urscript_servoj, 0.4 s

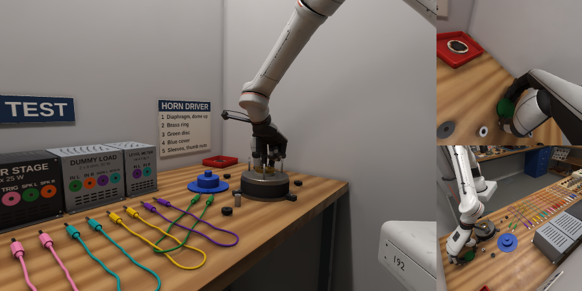R joints 60 34 98 -65 48 86, 293 -611 821, -1 1 -100, -49 -87 0, 51, tips 21 31 177, 34 103 178, 9 104 177, -14 57 87, -30 57 79. Torso joints 465. Base. Camera 422 260 1038, 4 -99 -14, -100 -4 0
servoj([1.0453, 0.5892, 1.7101, -1.1333, 0.8324, 1.4972])
rq_move(159)
set_thumb([0.021, 0.031, 0.177])
set_index([0.034, 0.103, 0.178])
set_middle([0.009, 0.104, 0.177])
set_ring([-0.014, 0.057, 0.087])
set_little([-0.030, 0.057, 0.079])
set_torso([0.465])
set_base([0.000, 0.000, 0.0000])

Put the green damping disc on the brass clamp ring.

servoj([1.0458, 0.5753, 1.7086, -1.1234, 0.8430, 1.4759])
rq_move(186)
set_thumb([0.022, 0.040, 0.175])
set_index([0.033, 0.099, 0.177])
set_middle([0.009, 0.099, 0.176])
set_ring([-0.014, 0.059, 0.081])
set_little([-0.030, 0.058, 0.074])
set_base([0.000, 0.000, 0.0003])
